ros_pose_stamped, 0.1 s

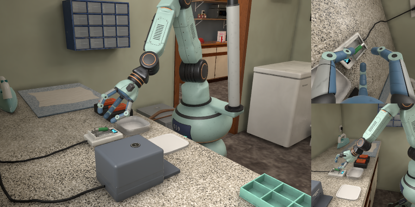R 523 135 87, 74 -1 -67, 33 -87 37, 46, tips 0 -31 146, 27 15 147, -27 15 146. Camera 883 924 399, -56 -77 -30, -81 59 0
pose: {position: {x: 0.5225, y: 0.1348, z: 0.0866}, orientation: {x: 0.885, y: 0.234, z: 0.389, w: 0.109}}
gripper: {position: 0.0456}
thumb: {thumb_x: 0.0000, thumb_y: -0.0310, thumb_z: 0.1463}
index: {index_x: 0.0266, index_y: 0.0154, index_z: 0.1468}
middle: {middle_x: -0.0267, middle_y: 0.0152, middle_z: 0.1463}

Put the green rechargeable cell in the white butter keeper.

pose: {position: {x: 0.5224, y: 0.1350, z: 0.0872}, orientation: {x: 0.884, y: 0.233, z: 0.390, w: 0.109}}
gripper: {position: 0.0458}
thumb: {thumb_x: 0.0000, thumb_y: -0.0310, thumb_z: 0.1461}
index: {index_x: 0.0270, index_y: 0.0160, index_z: 0.1463}
middle: {middle_x: -0.0270, middle_y: 0.0153, middle_z: 0.1463}
